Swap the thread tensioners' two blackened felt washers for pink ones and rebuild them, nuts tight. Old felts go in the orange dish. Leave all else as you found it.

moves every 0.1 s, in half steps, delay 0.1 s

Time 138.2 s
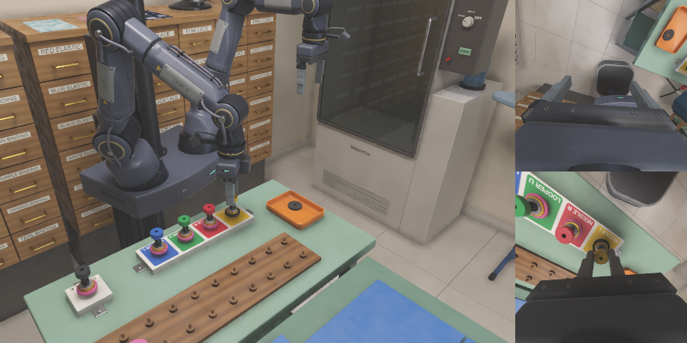C530 R483639454500600500505500600027e420539476 L538593536500600500445500416110e483538592

R500498500500392500500
R502498501500392500500
R502498501501390498500
R501498503501392498500
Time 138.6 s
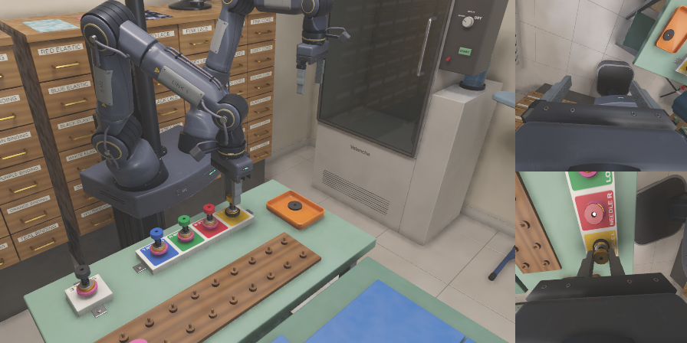C530 R483639454500600500430500572027e419540472 L538593536500600500445500416110e483538592

R499498502500394500500
R499498502500392500500
R499498502500392500500
R499498502500392500500
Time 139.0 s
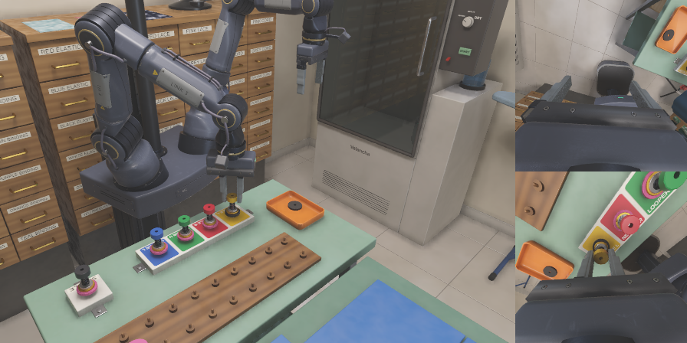C530 R483639454500600500400500500027e417542468 L538593536500600500445500416110e483538592

R499498502500390500500e498504490
R499498502500392500500
R499498502500392500500
R499498502500392500500
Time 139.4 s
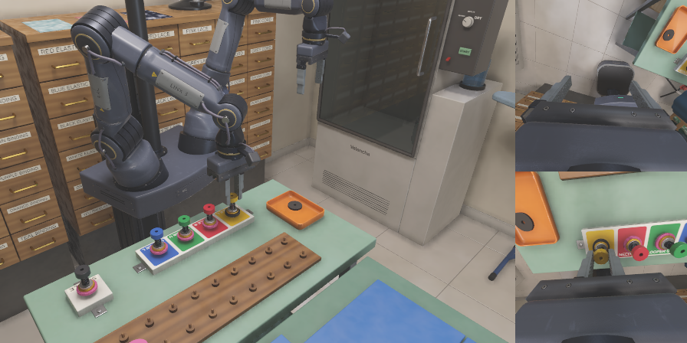C530 R483639454500600500431500427027e416543465 L538593536500600500445500416110e483538592

R499498502500414500500
R497498501500462500500
R497498501500490500500
hold
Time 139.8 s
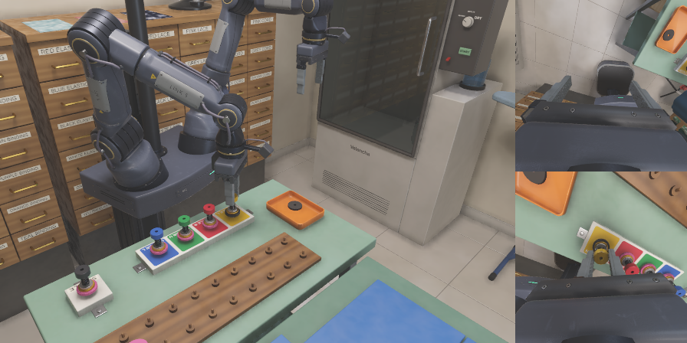C530 R483639454500600500474500404027e415544463 L538593536500600500445500416110e483538592

hold
R497498501500500500511
hold
hold
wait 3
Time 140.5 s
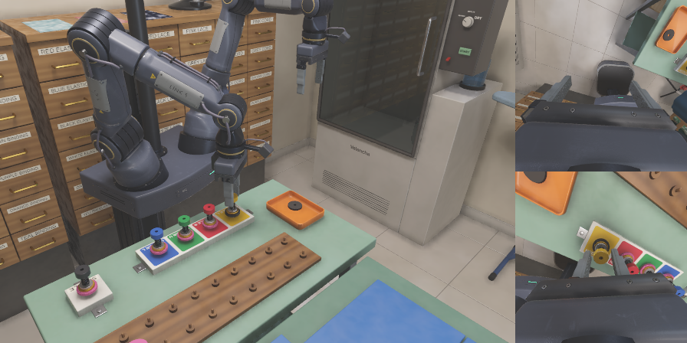C530 R483639454500600500474500403038e414544463 L538593536500600500445500416110e483538592

R499500502500526500500
R499500502500568500500
R499498502500598500500
R499498502500606500500
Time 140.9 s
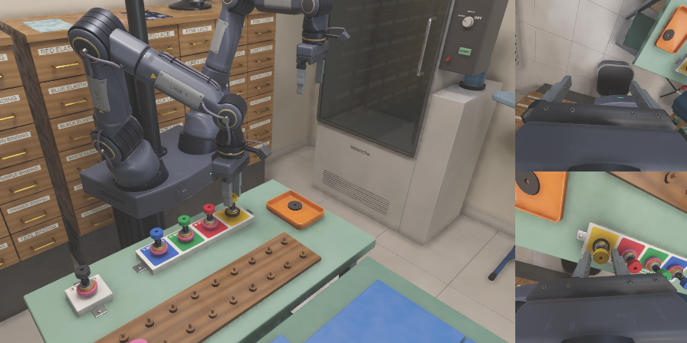C530 R483639454500600500452500412038e415543464 L538593536500600500445500416110e483538592

R498498499500608500500
R498500499500610500500
R499498502500610500500
R499498502500608500500e510494522
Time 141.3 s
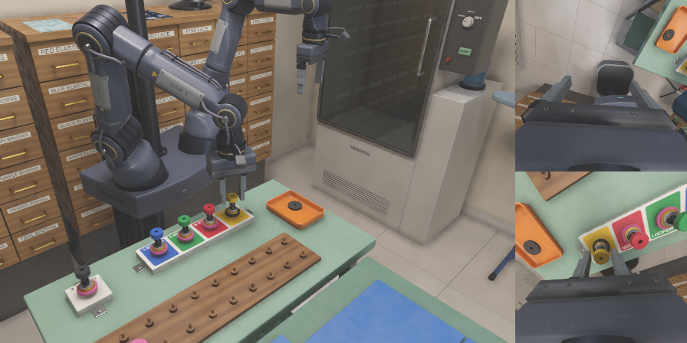C530 R483639454500600500404500473038e416542467 L538593536500600500445500416110e483538592

R497498501500608500500
R497500501500610500500
R497500501500608500500
R499498502500608500500
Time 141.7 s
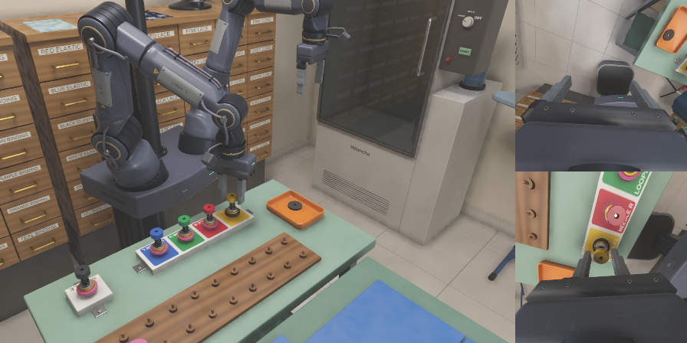C530 R483639454500600500415500552038e418541471 L538593536500600500445500416110e483538592

R499498502500610500500
R497498501500606500500
R498500499500608500500
R498500499500610500500
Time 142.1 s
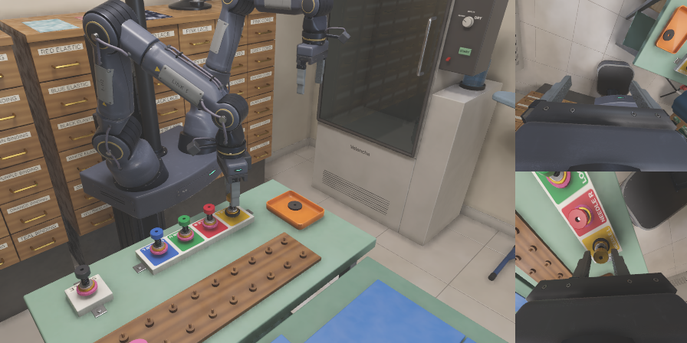C530 R483639454500600500478500598038e419540474 L538593536500600500445500416110e483538592

R499498502500608500500
R499498502500608500500e516494527
R497498501500610500500
R497498501500606500500
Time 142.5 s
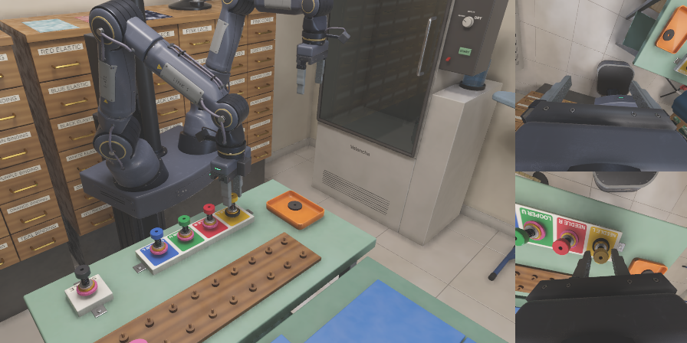C530 R483639454500600500557500582038e422539479 L538593536500600500445500416110e483538592

R497500501500608500500
R499500502500606500500
R499498502500608500500
R498498499500608500500
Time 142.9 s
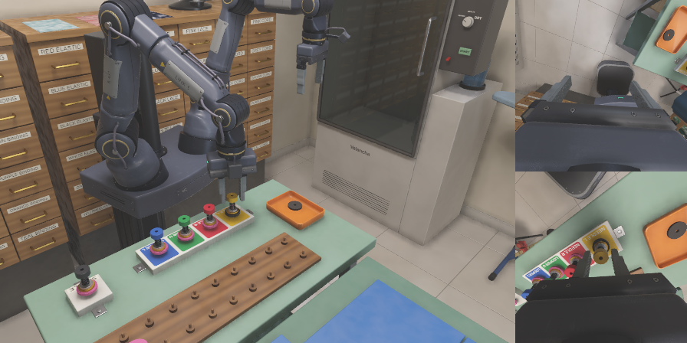C530 R483639454500600500599500516038e425538484 L538594536500600500445500416110e483538592

R497500501500606500500
R499498502500606500500e524504539
R499498502500610500500
R497498501500606500500
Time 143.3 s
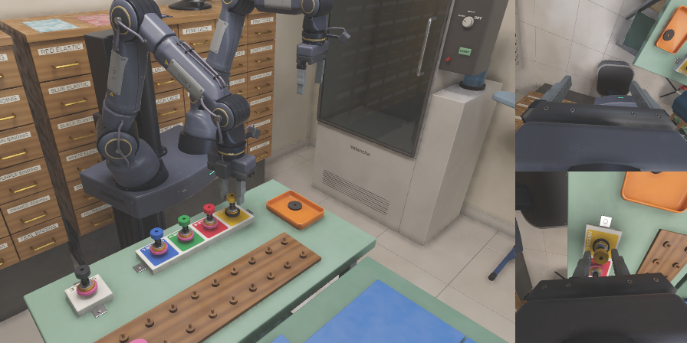C530 R483639454500600500579500439038e429538491 L538593536500600500445500416110e483538592

R498500499500608500500
R498500499500606500500
R497500501498608499500
R497498501498608499500
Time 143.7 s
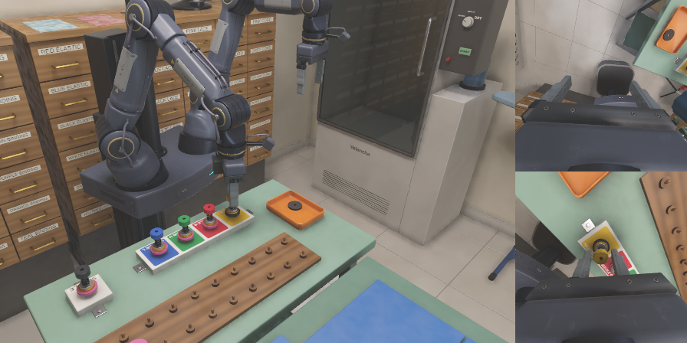C530 R483639454500600501510501400038e435540500 L538593536500600500445500416110e483538592

R499498502500582500500
R500500500500540500500
R497500501
hold
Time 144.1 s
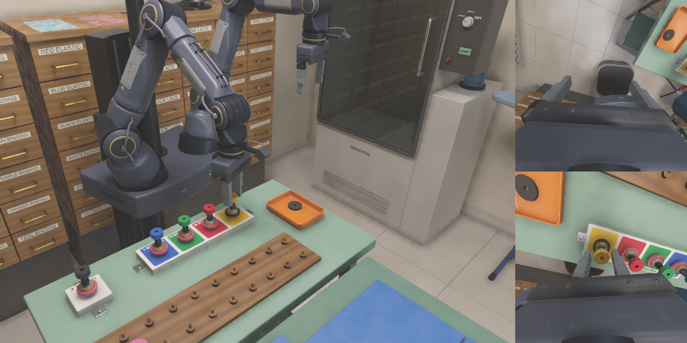C530 R484639454500600500453500412038e440543507 L538594536500600500445500416110e483538592

R496498500500498500462
R498498499
hold
hold
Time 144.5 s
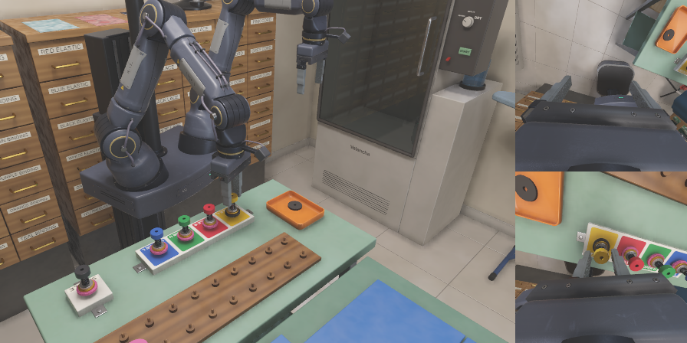C530 R483639454500600500453500411038e439543507 L538593536500600500445500416110e483538592

hold
hold
R497500501500476500500
R497500501500432500500
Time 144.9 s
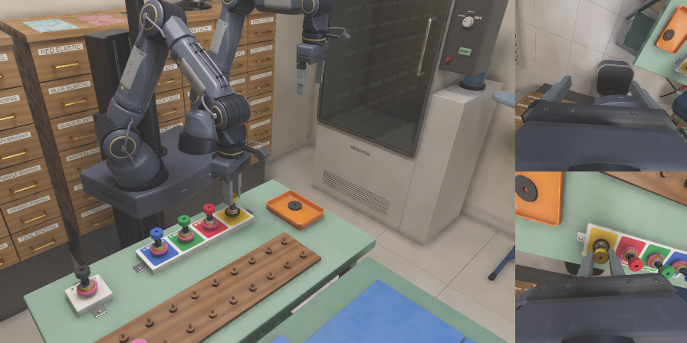C530 R483639454500600500454500411027e439543507 L538593536500600500445500416110e483538592

R497500501500402500500
R497500501500394500500
R497500501500392500500
R497500501500392500500
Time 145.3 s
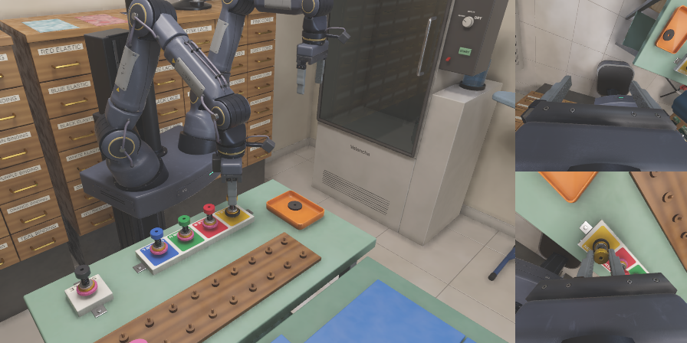C530 R483639454500600500514500401027e434540500 L538593536500600500445500416110e483538592

R497500501500390500500
R498500499500392500500
R498500499502390501500
R498500499502392501500
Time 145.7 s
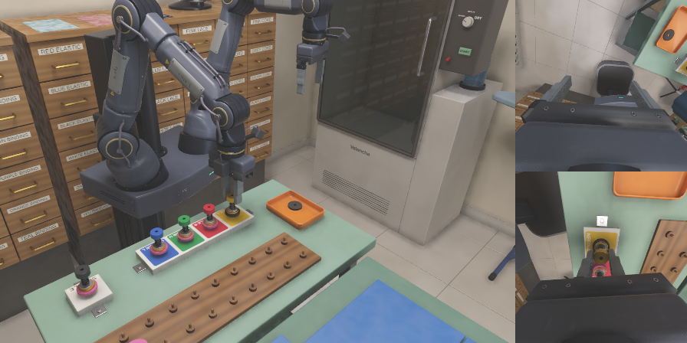C530 R483639454500600500582500443027e428538491 L538593536500600500445500416110e483538592

R498500499500392500500
R498500499500392500500
R498500499500394500500
R500500500500392500500
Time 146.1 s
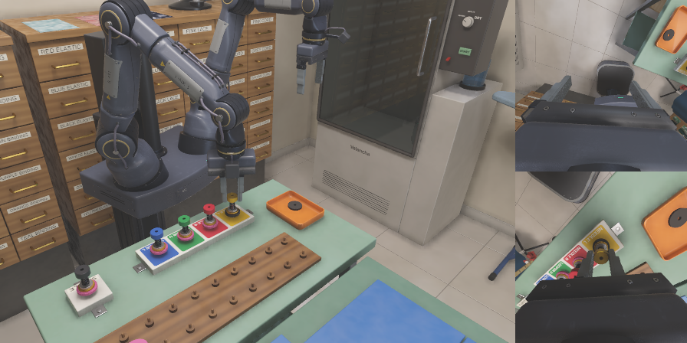C530 R483639454500600500598500520027e424538483 L538593536500600500445500416110e483538592

R500500500500392500500
R500500500500394500500
R500500500500394500500e496502485
R500500500500392500500
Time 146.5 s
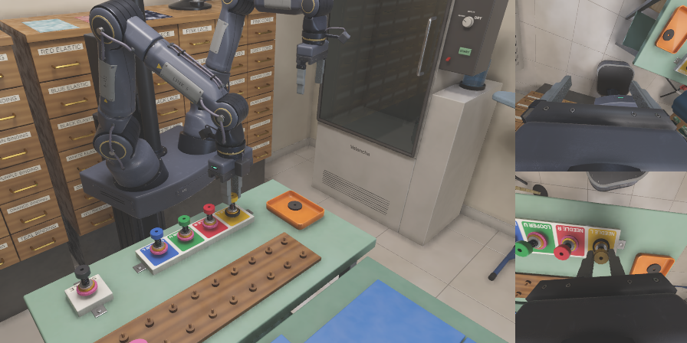C530 R483639454500600500553500585027e421539478 L538593536500600500445500416110e483538592

R500500500500394500500
R500500500500392500500
R500500500500392500500
R500500500500390500500
